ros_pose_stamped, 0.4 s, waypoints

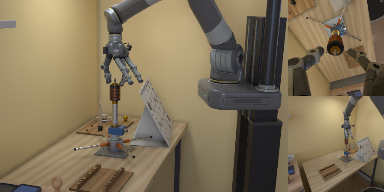R 531 -95 337, 0 0 -100, -69 73 0, 58, tips 0 -42 176, 30 124 157, 0 40 178, -30 125 157. Base. Camera 543 1617 656, -8 -97 -22, -100 8 2
pose: {position: {x: 0.5309, y: -0.0946, z: 0.3371}, orientation: {x: 0.369, y: -0.929, z: 0.002, w: 0.001}}
gripper: {position: 0.0583}
thumb: {thumb_x: 0.0000, thumb_y: -0.0419, thumb_z: 0.1760}
index: {index_x: 0.0303, index_y: 0.1244, index_z: 0.1569}
middle: {middle_x: 0.0000, middle_y: 0.0397, middle_z: 0.1777}
ring: {ring_x: -0.0303, ring_y: 0.1245, ring_z: 0.1569}
base: {forward: 0.0000, left: 0.0000, turn_left: 0.000}

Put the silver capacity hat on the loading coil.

pose: {position: {x: 0.5337, y: -0.1239, z: 0.3811}, orientation: {x: 0.401, y: -0.916, z: 0.013, w: -0.003}}
gripper: {position: 0.0455}
thumb: {thumb_x: 0.0000, thumb_y: -0.0369, thumb_z: 0.1761}
index: {index_x: 0.0303, index_y: 0.1245, index_z: 0.1568}
middle: {middle_x: 0.0000, middle_y: 0.0338, middle_z: 0.1779}
ring: {ring_x: -0.0303, ring_y: 0.1248, ring_z: 0.1567}
